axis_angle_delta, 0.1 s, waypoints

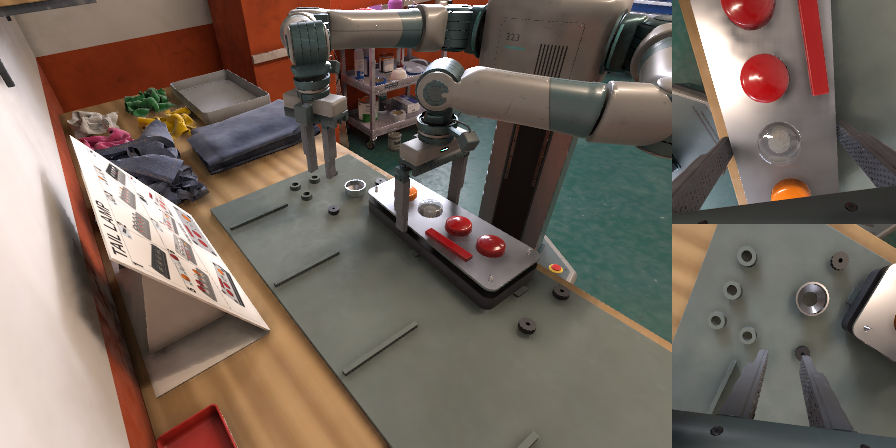R 675 -240 112, 0 0 -100, -5 100 0, 40. L 620 -3 60, 0 0 -100, 95 -31 0, 128. Base. Camera 1211 284 546, -58 -53 -62, -64 77 -7

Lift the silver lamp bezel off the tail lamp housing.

right position: 0.1 0.0 0.0; rotation: -0.93 -0.25 0.27 0.6; gripper: 6.8
left position: 0.0 0.0 0.1; rotation: 0.56 -0.21 0.80 0.6; gripper: 8.8
